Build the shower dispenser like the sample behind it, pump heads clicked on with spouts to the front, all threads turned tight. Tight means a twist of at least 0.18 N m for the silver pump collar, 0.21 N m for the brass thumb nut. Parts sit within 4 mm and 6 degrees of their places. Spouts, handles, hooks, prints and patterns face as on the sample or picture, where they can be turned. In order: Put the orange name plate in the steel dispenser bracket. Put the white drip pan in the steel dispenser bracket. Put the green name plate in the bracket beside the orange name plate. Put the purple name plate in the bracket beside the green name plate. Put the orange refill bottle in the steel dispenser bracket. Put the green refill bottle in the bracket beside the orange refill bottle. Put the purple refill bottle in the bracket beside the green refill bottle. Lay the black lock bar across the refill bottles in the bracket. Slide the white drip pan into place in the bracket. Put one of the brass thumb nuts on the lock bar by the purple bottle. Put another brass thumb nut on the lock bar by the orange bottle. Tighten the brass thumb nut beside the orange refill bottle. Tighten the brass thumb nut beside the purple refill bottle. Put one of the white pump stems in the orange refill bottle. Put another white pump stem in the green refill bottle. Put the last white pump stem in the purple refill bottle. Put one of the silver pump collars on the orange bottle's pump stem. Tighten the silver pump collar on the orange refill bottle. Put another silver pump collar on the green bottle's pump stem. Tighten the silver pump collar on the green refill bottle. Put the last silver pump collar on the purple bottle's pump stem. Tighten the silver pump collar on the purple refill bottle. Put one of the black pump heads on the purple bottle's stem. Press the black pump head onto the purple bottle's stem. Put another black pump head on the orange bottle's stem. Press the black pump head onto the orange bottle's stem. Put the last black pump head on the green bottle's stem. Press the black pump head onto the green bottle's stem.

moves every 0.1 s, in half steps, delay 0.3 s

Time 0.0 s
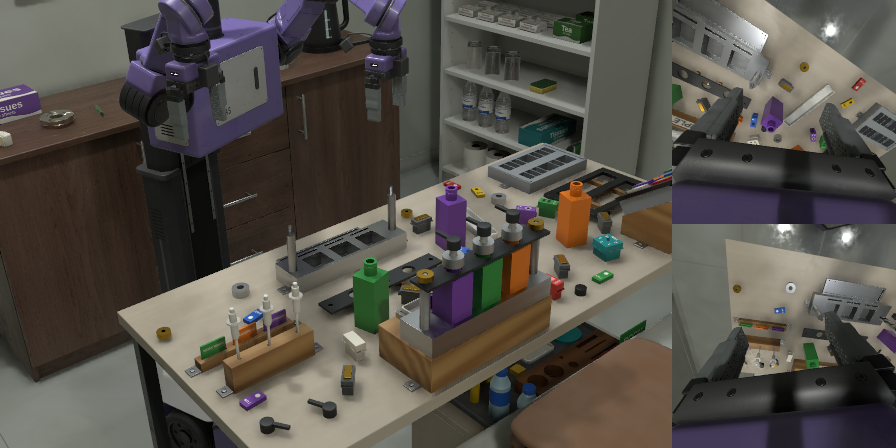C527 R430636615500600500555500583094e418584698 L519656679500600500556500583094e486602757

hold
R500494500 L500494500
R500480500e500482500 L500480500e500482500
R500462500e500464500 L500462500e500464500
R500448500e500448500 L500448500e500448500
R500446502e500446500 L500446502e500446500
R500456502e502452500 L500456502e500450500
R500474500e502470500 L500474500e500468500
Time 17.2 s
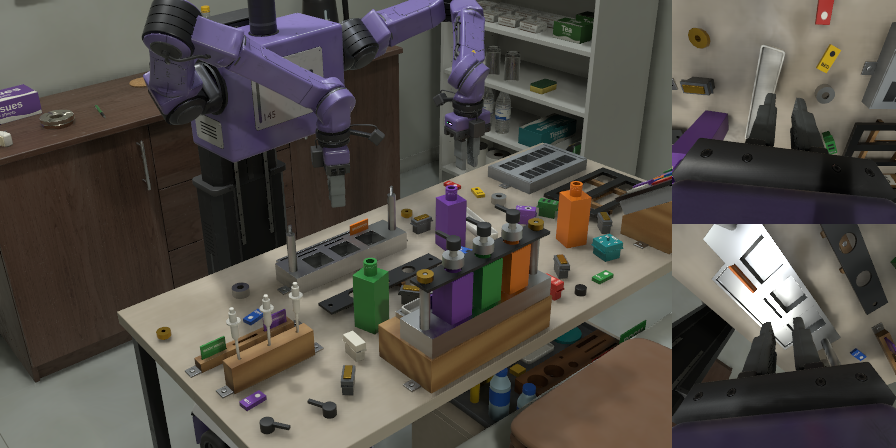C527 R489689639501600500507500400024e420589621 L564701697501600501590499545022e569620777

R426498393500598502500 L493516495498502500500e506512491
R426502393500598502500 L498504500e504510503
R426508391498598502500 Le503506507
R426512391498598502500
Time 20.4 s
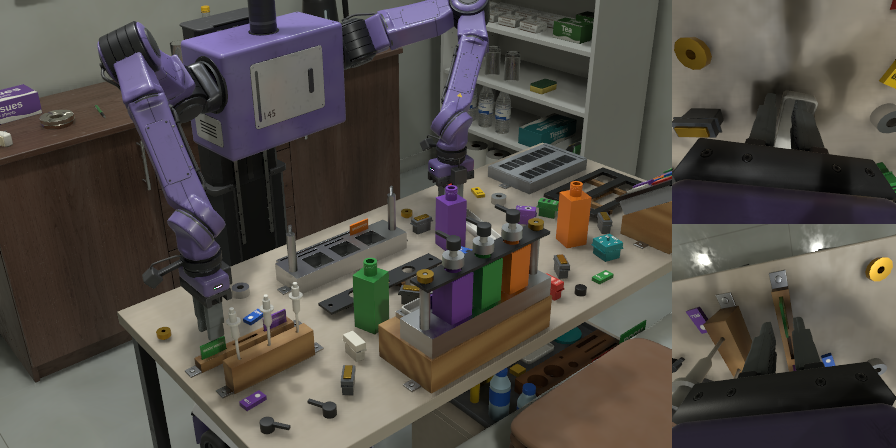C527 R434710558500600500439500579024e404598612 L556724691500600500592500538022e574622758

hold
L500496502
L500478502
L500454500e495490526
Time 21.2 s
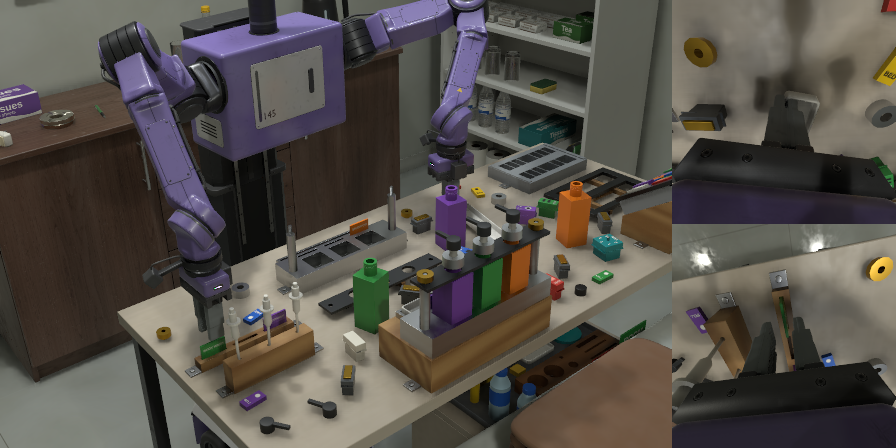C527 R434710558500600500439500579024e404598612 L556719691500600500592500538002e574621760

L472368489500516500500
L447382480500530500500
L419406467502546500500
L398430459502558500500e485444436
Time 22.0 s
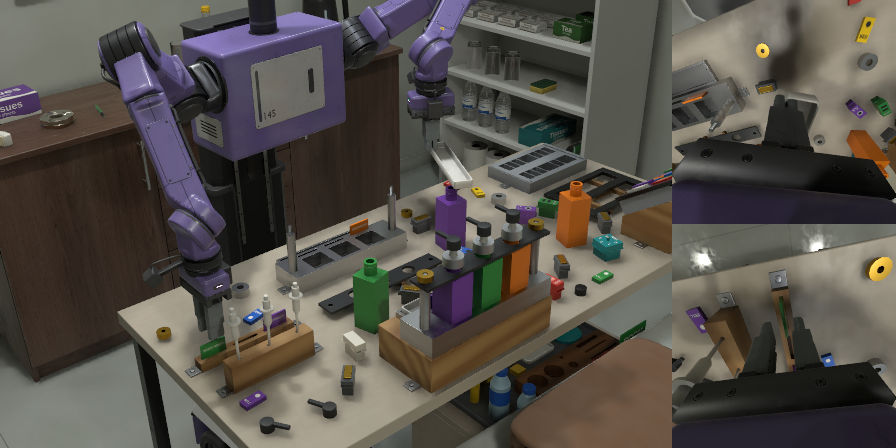C527 R434710558500600500439500579024e404598612 L541680685501600500599499510002e567605764

L375530451500570502500e476496374
L379544450500568502500e473510369
L384562453498564502500e469524368
L392580456497560504500
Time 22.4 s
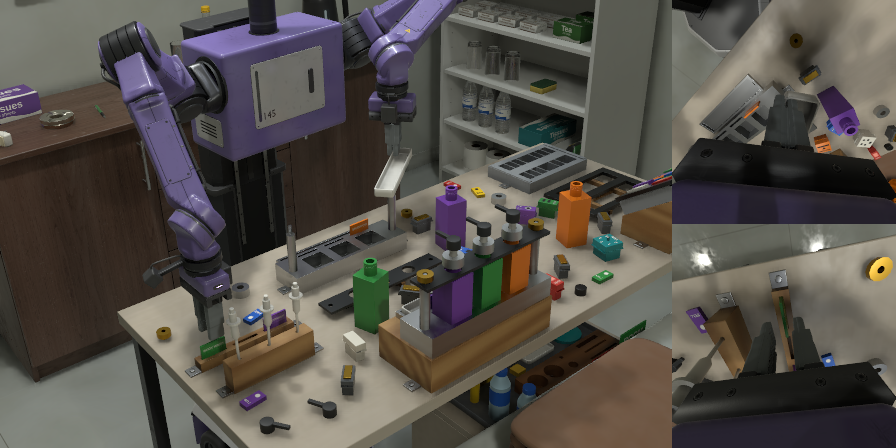C527 R434710558500600500439500579024e404598612 L520680677501600501595499469002e564599745

L405598463497554504500
L419610467498546502500e463566390
L437620477498534502500e464576404
L454620484498524502500e471578424
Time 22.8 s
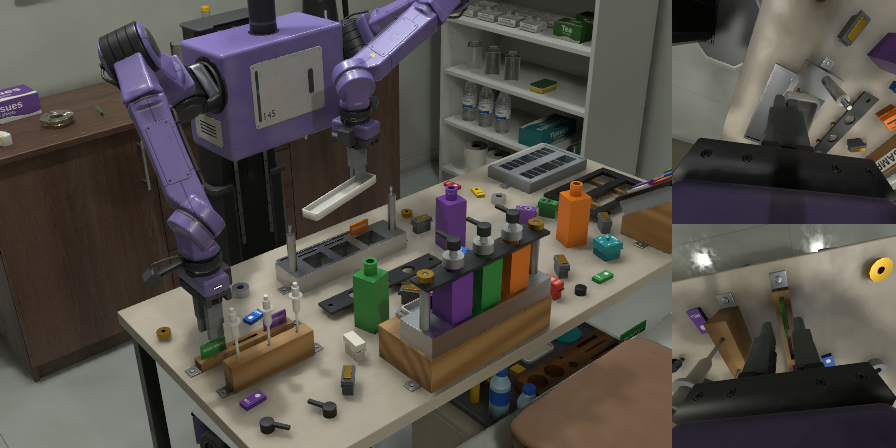C527 R434710558500600500439500579024e404598612 L500691669501600501577500436002e558602722

L473602491498514502500e481566448
L487576496498508502500
L494544499
hold
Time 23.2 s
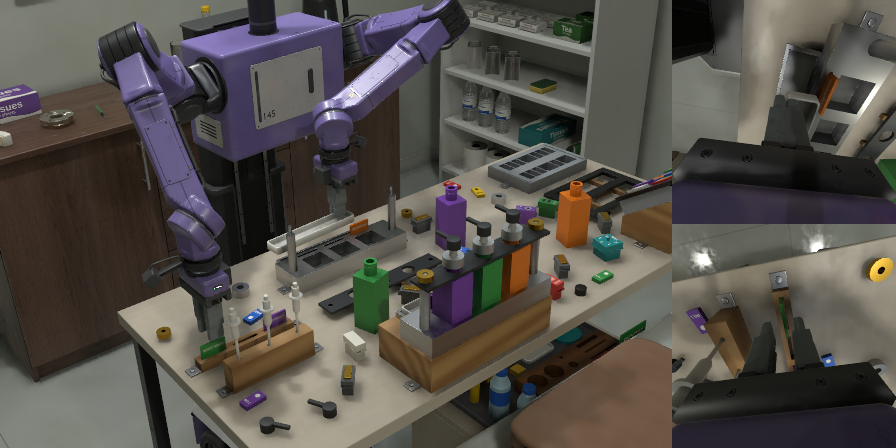C527 R434710558500600500439500579024e404598612 L490711665500600501562500422002e552613705

hold
L500500500
hold
hold
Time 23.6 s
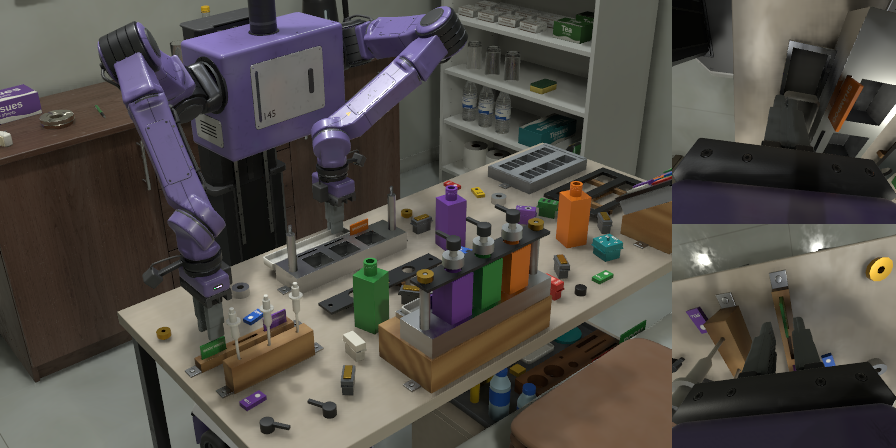C527 R434710558500600500439500579024e404598612 L488719664500600500560500420002e550620700

hold
hold
L500500498
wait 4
L500500502
L499502504
L499504504
L499508504
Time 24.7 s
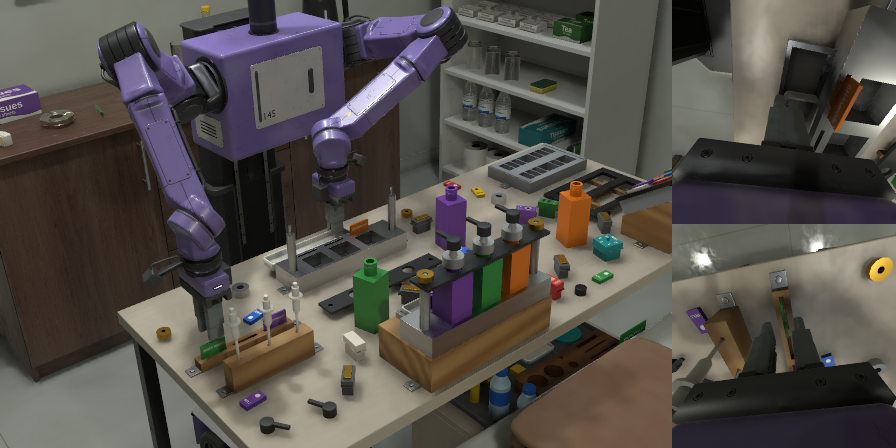C527 R434710558500600500439500579024e404598612 L489719664500600500560500420002e550620700

L500510502
L500510500
L500510500
L500500500
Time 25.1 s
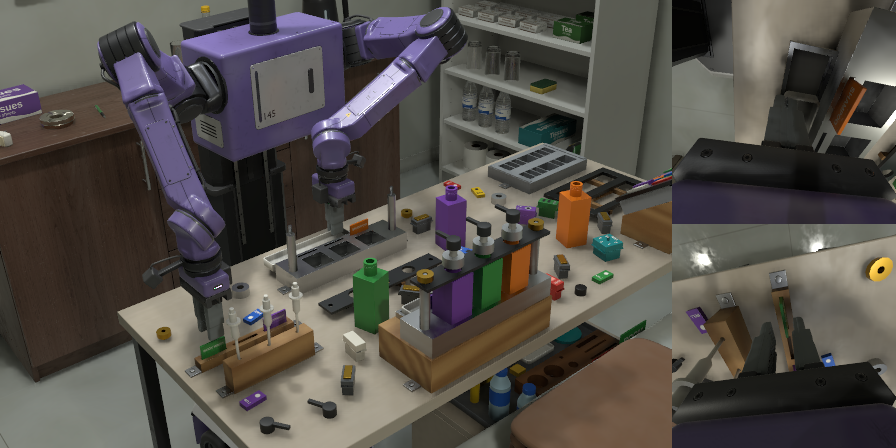C527 R434710558500600500439500579024e404598612 L488720665500600500560500420002e550620700

hold
hold
hold
hold
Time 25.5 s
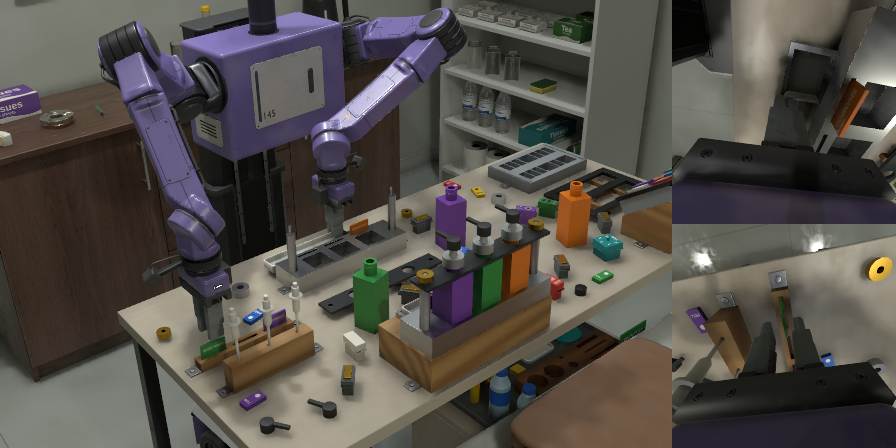C527 R434710558500600500439500579024e404598612 L488721665500600500560500420002e550621700

hold
L500502500
hold
L502504500
hold
L502504502
L500504502
hold
L498504502
hold
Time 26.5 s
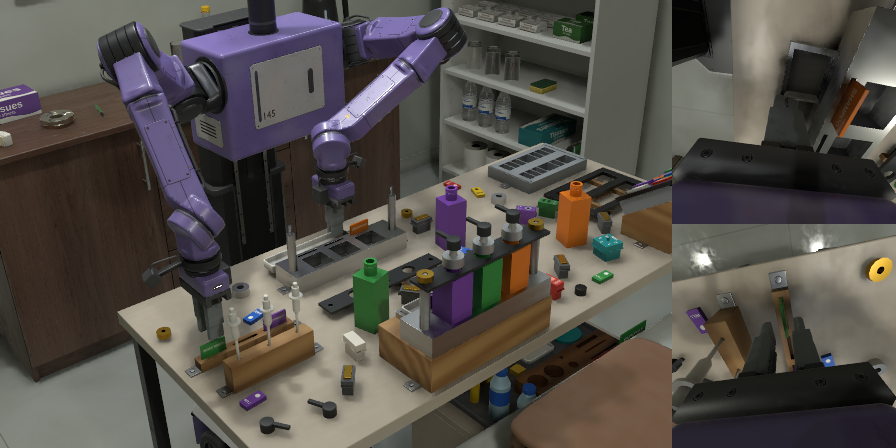C527 R434710558500600500439500579024e404598612 L488721665500600500560500420002e550620700

L498504500
L498504498
L500504498
hold
L502504500
hold
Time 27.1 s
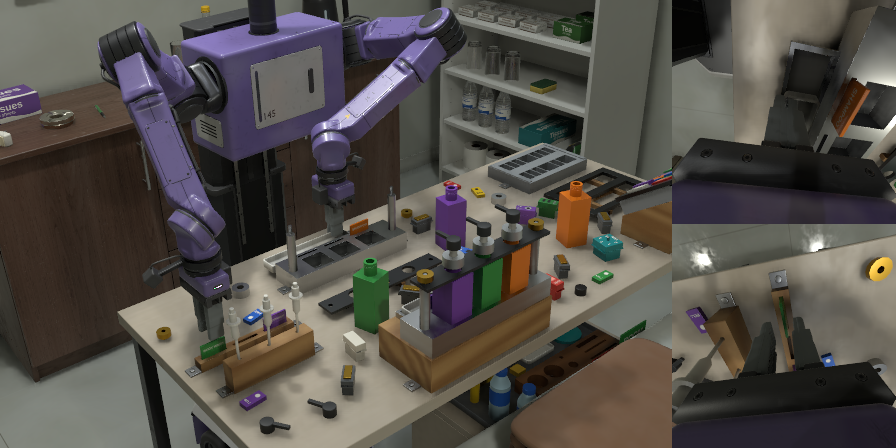C527 R434710558500600500439500579024e404598612 L488721665500600500560500420002e550620700

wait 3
L504504499
L504504501
L504504503
L501504504
L499504506
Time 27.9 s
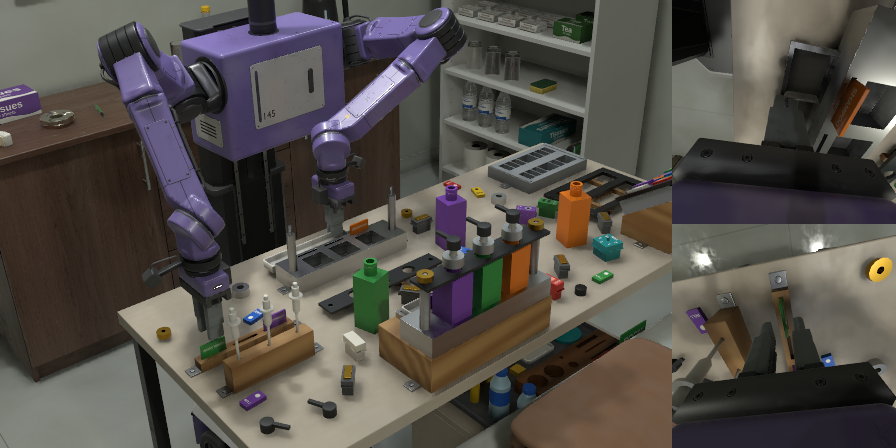C527 R434710558500600500439500579024e404598612 L488721665500600500560500420002e550620700

L497504504
L496504501
L496504499
L496504497
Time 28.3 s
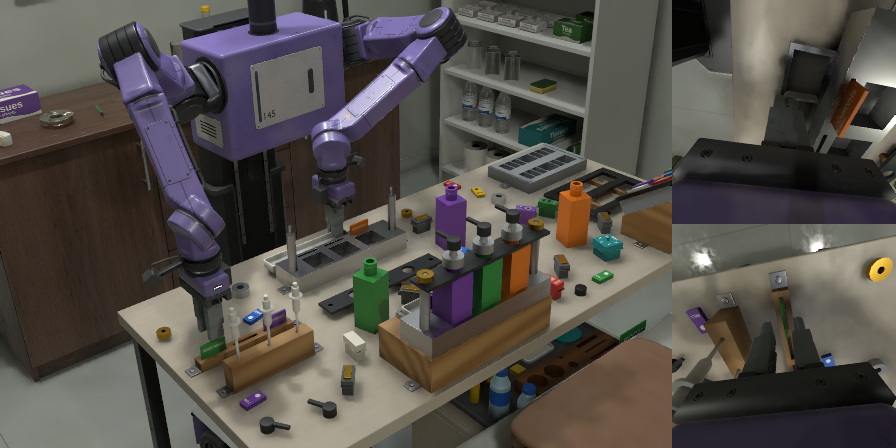C527 R434710558500600500439500579024e404598612 L488721665500600499560500420002e550620700

L499504496
L501504494
L505504497
L506504499
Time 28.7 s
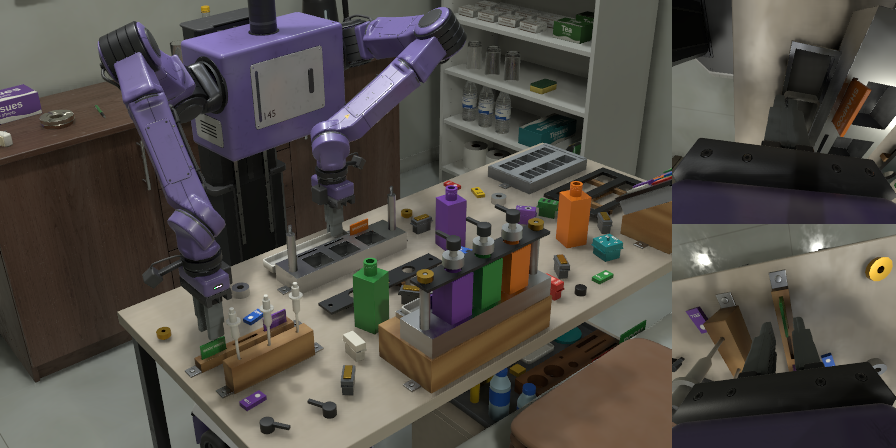C527 R434709558500600500439500579024e404598612 L488721665500600500560500420002e550620700

L504504503
L499502504
hold
hold
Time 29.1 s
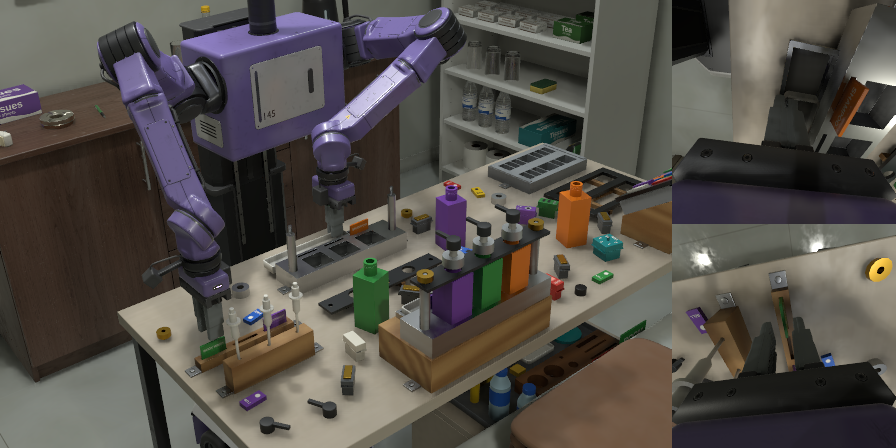C527 R434710558500600500439500579024e404598612 L488721664499600499560500420002e550620700

hold
L500502502
L500506502
L500508500
L500510500
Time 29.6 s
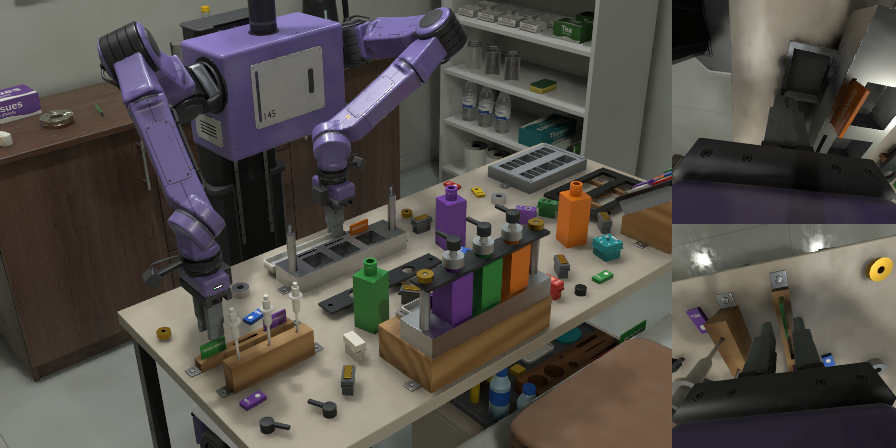C527 R434710558500600500439500579024e404598612 L488721665499600499560500420002e550620700

L500510500
L500510500
L500510502
hold
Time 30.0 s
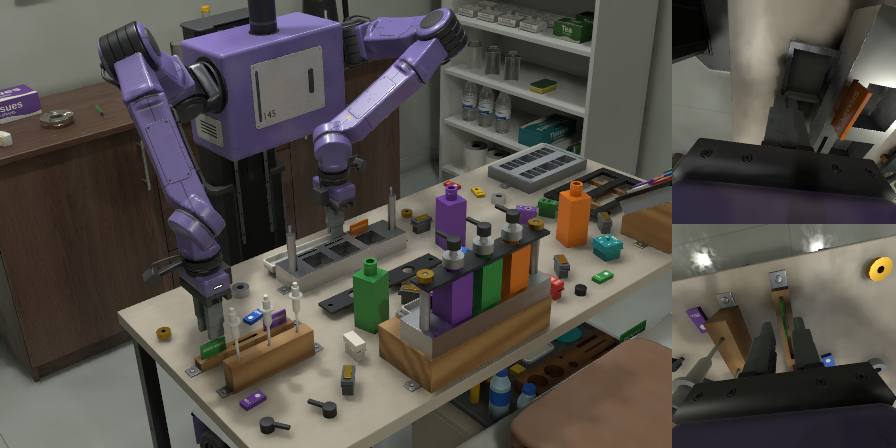C527 R434709558500600500439500579024e404598612 L488722664498600499560500420002e550621700

hold
L500500500502500498500
hold
hold
hold
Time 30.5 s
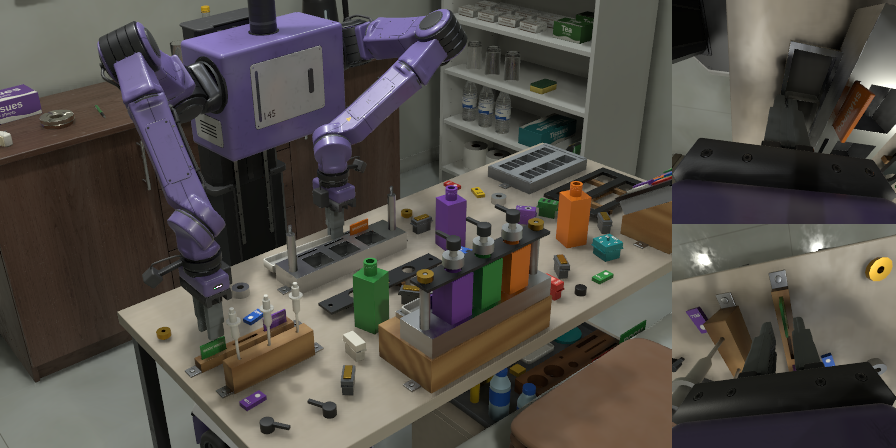C527 R434709558500600500439500579024e404598612 L488722664499600499560500420002e550621700

hold
hold
R500518502
R500534502
R499546504
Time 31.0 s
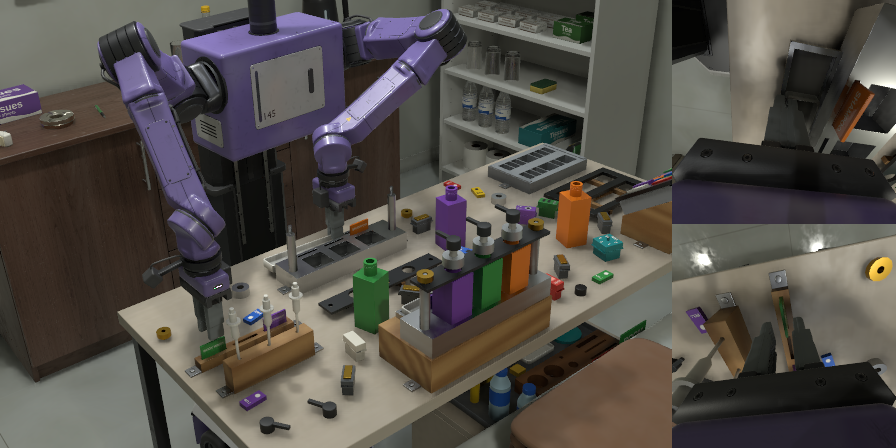C527 R434710558500600500439500579024e404598612 L488722664499600499560500420002e550621700

R500544500
R500530502
hold
hold
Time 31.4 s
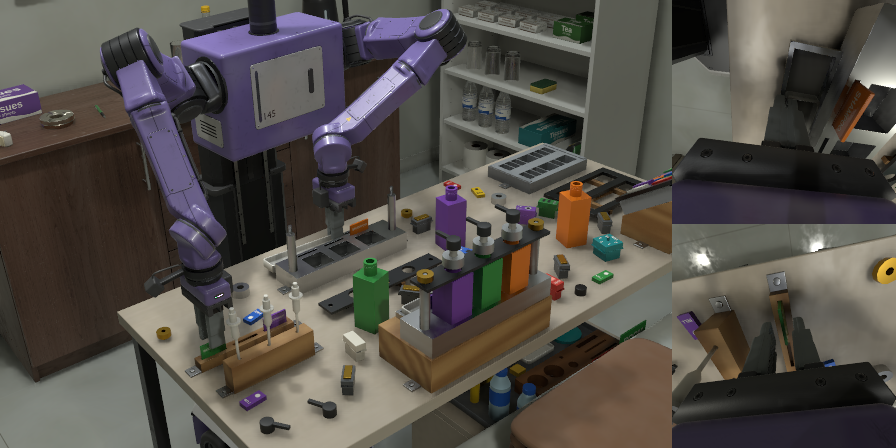C527 R434715559500600500439500579024e405600611 L488722664499600499560500420002e550621700

hold
hold
R500500500500500500476 L502500502502500498524
hold
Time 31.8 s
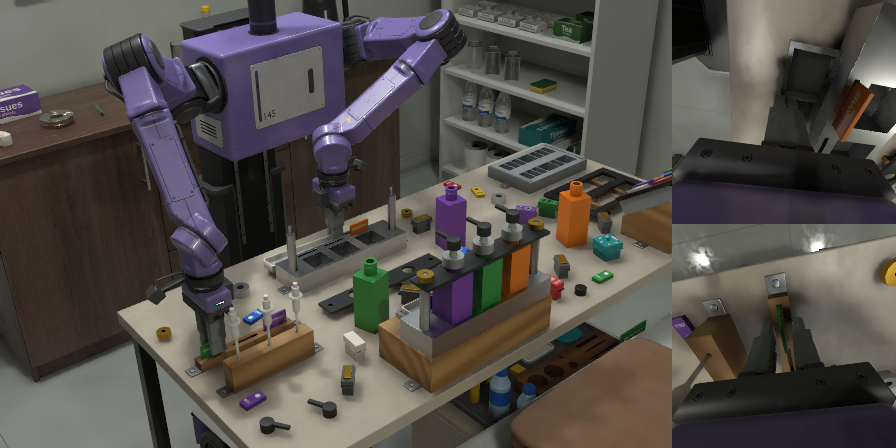C527 R434718559500600500439500579024e406602610 L488722664499600499560500420002e550621699

hold
R500500500 L500500500
R500496500 L500498500
R500480500 L500480500
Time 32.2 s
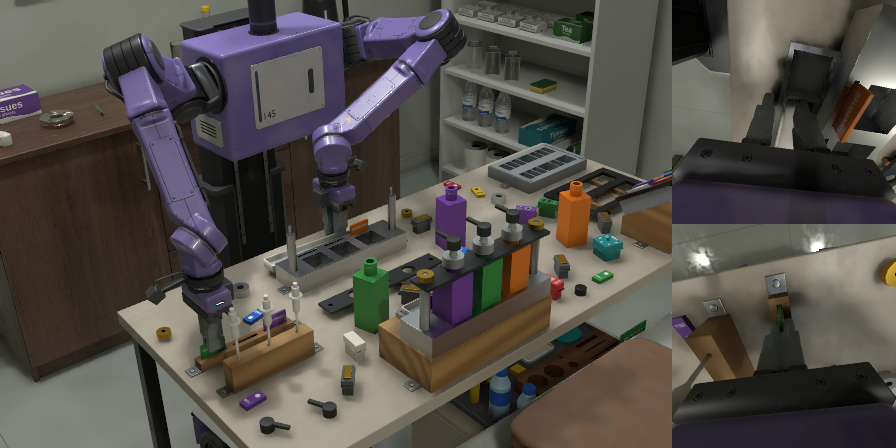C527 R434718559500600500439500579003e406602610 L488722665499600500560500420026e550621699

R502460502 L500454500
R506438511 L506418501e509452528
R514424525 L514392500500502500500e517442544
R531412552 L539376499500504500500e531438566
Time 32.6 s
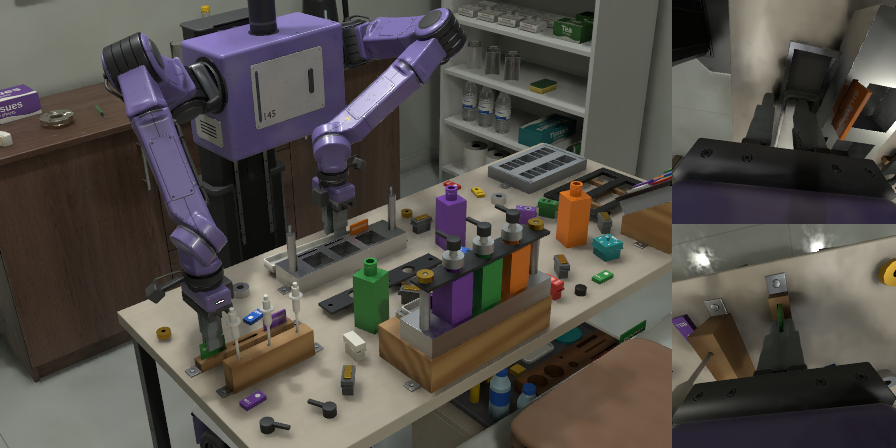C527 R434716558500600500439500579003e405602610 L488721664499600500560501420026e550620699

R547408577 L563374497500506500500e542446583
R561410600 L594386495500508500500e550462594
R567418612 L615402492500510500500e553480599
R570428618 L632422491500512500500e552496597
